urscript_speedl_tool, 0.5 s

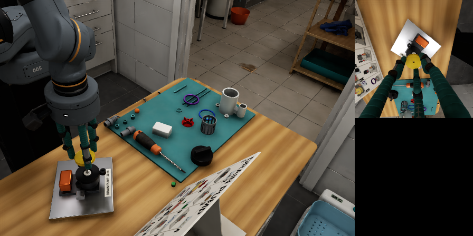R -177 544 473, 0 100 1, -100 0 3, 44. Base. Camera 672, 5 65 75, 100 -8 0

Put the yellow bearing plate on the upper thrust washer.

speedl(in_tool([0.001, 0.001, 0.011, 0.00, 0.00, 0.00]), a=5)
rq_move(172)
set_base([0.000, 0.000, 0.000])
